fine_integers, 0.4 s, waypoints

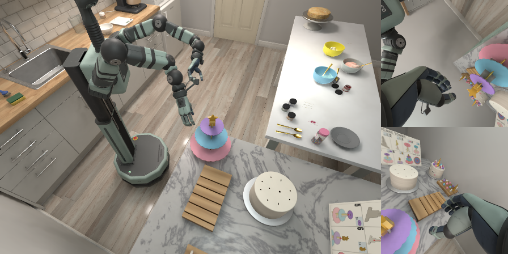R 509 -368 340, 34 -1 -94, -4 -100 -1, 49, tips 13 8 104, 18 70 106, 3 70 105, -11 71 103. L 556 -112 358, 45 -81 -38, 90 40 19, 19, tips 13 -23 105, 18 -55 105, 4 -55 105, -11 -56 102. Base. Camera 502 -957 1024, 0 62 -79, 100 -4 -3
50939,-36805,34048,-30914,680,-5452,4931,1268,830,10449,1777,7000,10563,321,7042,10545,-1064,7083,10260,55582,-11235,35790,11910,16141,-5611,1938,1284,-2319,10470,1779,-5531,10533,355,-5504,10529,-1059,-5564,10223,0,0,0

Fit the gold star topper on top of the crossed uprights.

done
